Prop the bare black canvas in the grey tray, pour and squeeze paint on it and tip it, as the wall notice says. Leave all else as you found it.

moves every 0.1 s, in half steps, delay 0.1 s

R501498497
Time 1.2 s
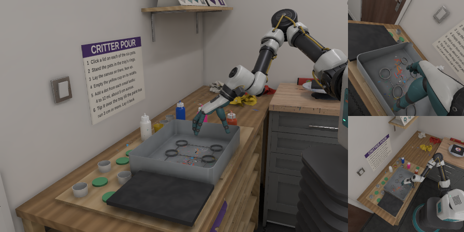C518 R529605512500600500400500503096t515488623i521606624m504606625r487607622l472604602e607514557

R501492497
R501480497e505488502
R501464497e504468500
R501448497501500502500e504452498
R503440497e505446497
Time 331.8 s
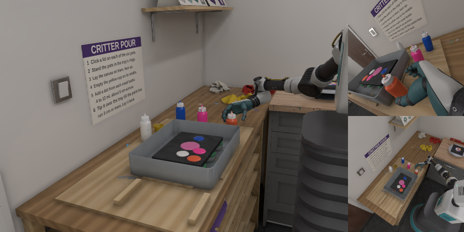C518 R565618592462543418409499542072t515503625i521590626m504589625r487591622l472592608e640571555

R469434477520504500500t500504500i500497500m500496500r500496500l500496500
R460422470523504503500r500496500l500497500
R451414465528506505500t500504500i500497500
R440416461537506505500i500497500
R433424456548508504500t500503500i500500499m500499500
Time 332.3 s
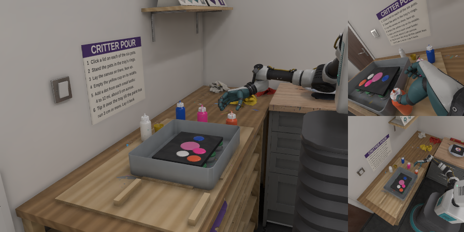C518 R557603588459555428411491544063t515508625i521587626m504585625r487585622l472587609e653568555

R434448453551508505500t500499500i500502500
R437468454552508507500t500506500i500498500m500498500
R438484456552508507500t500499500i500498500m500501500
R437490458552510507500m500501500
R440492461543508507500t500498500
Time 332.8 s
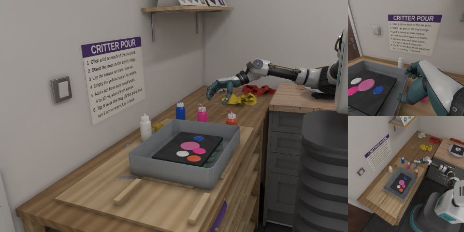C518 R541593579452578460414469541057t515512625i521585626m504583625r487585622l472587609e656572552

R449494466533506505500
R466496478521504502500
R484498490
hold
hold
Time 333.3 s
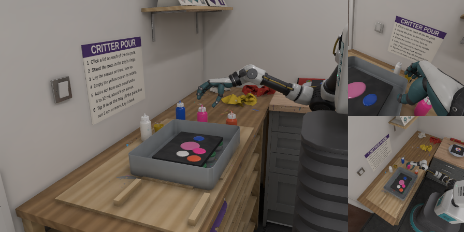C518 R530592573448583482417456535060t515509625i521584625m504584625r487585622l472587609e644587540

hold
B500501500
B497506496
B492516490
B487527484
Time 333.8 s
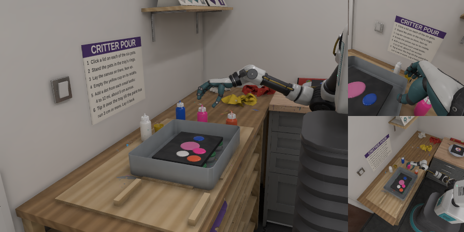C518 R531593573448583482417456536060t515509625i521584625m504584625r487585622l472587609e645587539

B483537479
B480543475
B479547473
B479547472
B480544474
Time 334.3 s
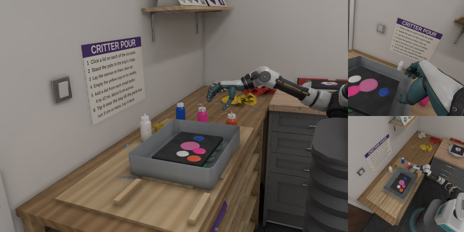C518 R542592557447583486421456542060t515509625i521584625m504584625r487585622l472587609e652588515

B482539477
B486531481
B490521487
B495510494
hold
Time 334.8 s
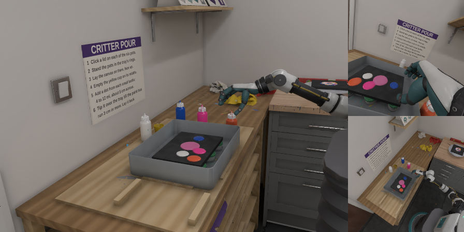C518 R551592542446583491424456548060t515509625i521584625m504584625r487585622l472587609e658587491

hold
hold
hold
hold
hold
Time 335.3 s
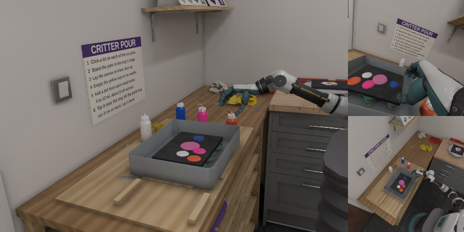C518 R551593544446583490424456549060t515509625i521584625m504584625r487585622l472587609e657587491

hold
hold
R481522493513502499500
R459548483526506499500
R437572472539508498500
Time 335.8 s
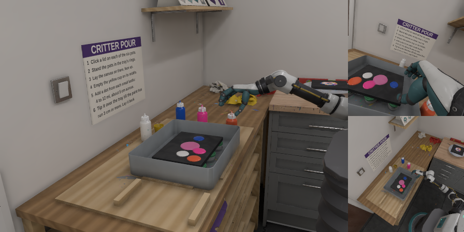C518 R550594543446584493424455548060t515509625i521584625m504584625r487585622l472587609e656589489

R429580469545508497500
R439572473538508496500
R459552482528506498500
R481526491517504499500
R494508496
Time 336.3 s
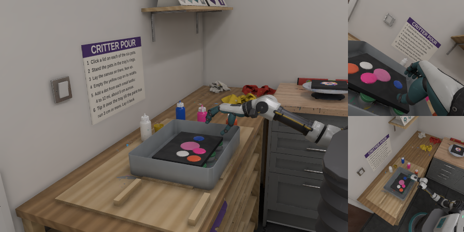C518 R535611538448582522426443537060t515509625i521584625m504584625r487585622l472587609e635603467

hold
hold
hold
hold
hold
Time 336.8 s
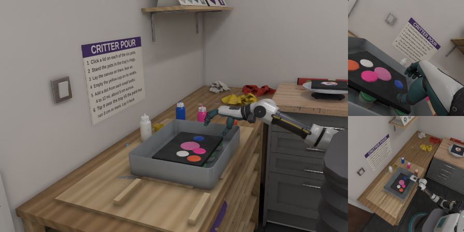C518 R534612538448582525426443535060t515509625i521584625m504584625r487585622l472587609e634603465

R499496498
hold
hold
hold
R499522498498500496500
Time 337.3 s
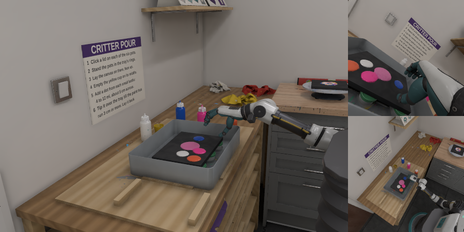C518 R534612538448582525426443535060t515509625i521584625m504584625r487585622l472587609e634603465

R499546498497500495500
R497558499
R497552499499500498500
R495544498
R493536499
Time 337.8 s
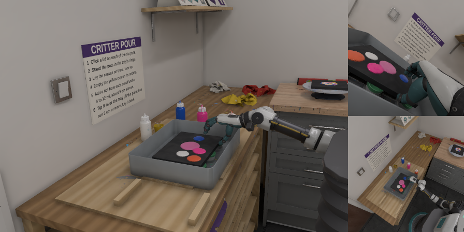C518 R534623538450583524425445536060t515510625i521584625m504584625r487585622l472587609e633603464

R487524501503500505500
R485516505505500511500
R484510508507500515500
R487504506507500515500t500504500i500495500m500495500r500495500l500494500
R498500501
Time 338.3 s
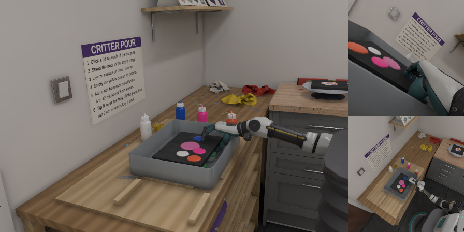C518 R531630539446580526428440535060t515510625i521584625m504584625r487585622l472587609e631603463

R506496495503500503500i500495500m500495500r500495500l500494500
Rt500500499i500499500m500500499r500494500l500496500
R502494495501500502500t500505500i500497500m500498500r500496500l500498500
Rt501512498i500494499m500496499
Rt500505500i500495500m500496500r500494500l500494500
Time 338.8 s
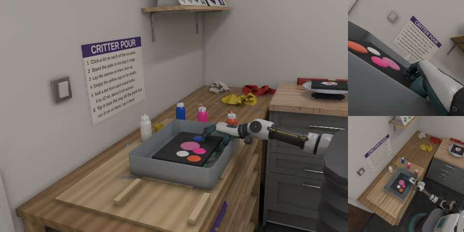C518 R531630539442577528431436533051t515513624i521579625m504580625r487577622l472579609e632603463

Rt500498500i500495500m500495500
Ri500501501m500496501r500494500l500494500
R499496498m500496500r500494500l500495500
Rt500502500i500499500m499500500r500498500l500498500
Rt500509499i500495499m500499499
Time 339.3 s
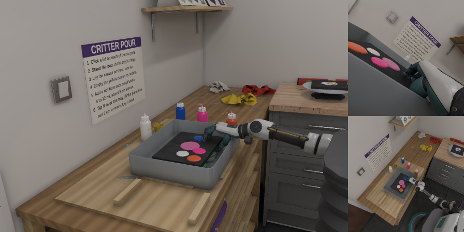C518 R531629539442576528431435533045t515514624i521575626m504574626r487570622l472572609e632603463

R501494497498500496500r500500499
R501486497496500491500t500510499i500495499m500497499r500497499l500499500
R499474498494500487500m500496499
R501464497492500482500t500510499i500495499r500498499
R501458497490500478500t500512498
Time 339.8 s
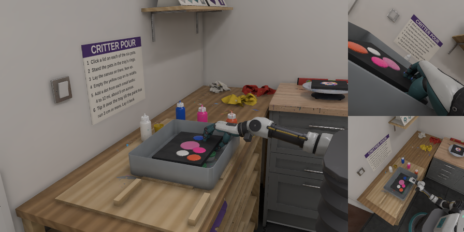C518 R531628539445580526428439534041t515517624i521572625m504574625r487569622l472570609e631603463

R499454498488500475500t500512498i500494499m500495499r501498499
R494452501486500474500t500513498
R488454503486500474500t500513498i500493499
R485456505487500471500t500514498i500492499m500494499r500499500
R483458506487500471500
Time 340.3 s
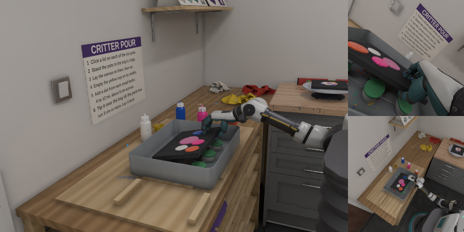C518 R530618540462591518418458539038t516519624i521571625m504574625r488569621l472570609e624600468

R483458506487500473500t500515497i500491498r500498500
R485462505487500475500
R488472503491500480500
R496484500494500487500m501493498
hold
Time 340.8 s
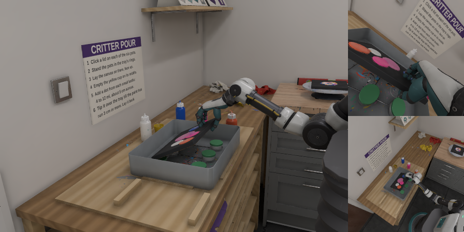C518 R527610541481598509412479542036t516521624i521571625m504574625r488569621l472570609e610592474

hold
hold
hold
hold
hold
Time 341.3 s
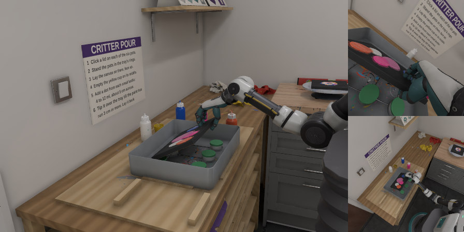C518 R527610541482598509412480543036t516521624i521571625m504574625r488569621l472570609e610592474

hold
hold
hold
hold
hold
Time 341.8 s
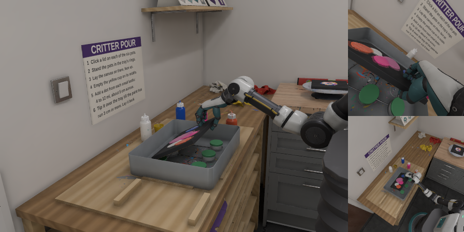C518 R527610541482598509412480543036t516521624i521571625m504574625r488569621l472570609e610592474

hold
hold
hold
hold
hold
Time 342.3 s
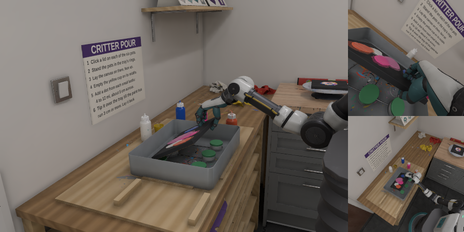C518 R527610541482598509412479543036t516521624i521571625m504574625r488569621l472570609e610592474

hold
hold
hold
hold
hold
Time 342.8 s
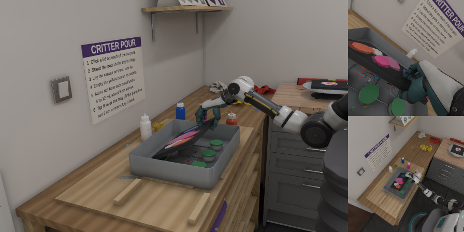C518 R527610541482598509412480543036t516521624i521571625m504573625r488569621l472570609e610592474

hold
hold
hold
hold
hold
